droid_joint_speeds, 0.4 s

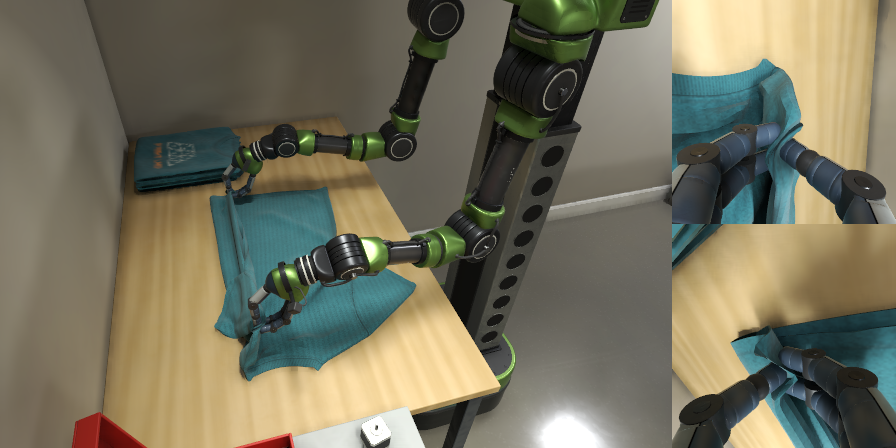R joints 4 5 98 -10 -34 -157, 663 -265 858, 50 4 -86, -83 32 -47, 0, tips 0 -6 144, 12 4 147, -12 4 145. L joints 11 5 104 25 -36 148, 670 298 915, 59 5 -80, 80 -16 58, 0, tips 0 3 144, 12 -10 146, -12 -10 146. Torso joints 609. Base. Camera 706 952 1716, -23 -73 -64, -96 29 1

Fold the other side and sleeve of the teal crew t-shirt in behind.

[0.00, 0.00, 0.00, 0.00, 0.00, 0.00, 1.00, 0.000, 0.000, 0.000, 0.000, 0.000, 0.000, 0.000, 0.000, 0.000, 0.04, -0.17, 0.08, 0.04, -0.03, -0.05, 1.00, 0.000, 0.000, 0.000, 0.000, 0.000, 0.000, 0.000, 0.000, 0.000, 0.000, 0.000, 0.000, 0.000]
